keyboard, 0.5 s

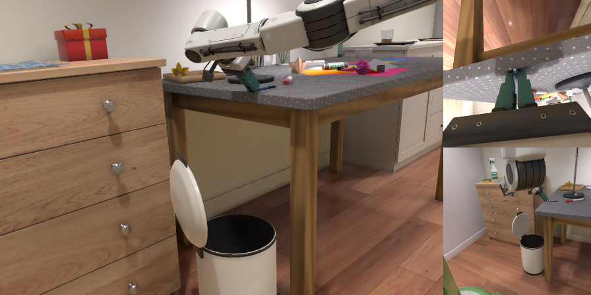R 84 150 1142, 51 74 43, -62 -3 79, 10. Camera 919, -1 28 96, 100 5 0

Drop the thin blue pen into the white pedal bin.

> d1 r40 x9
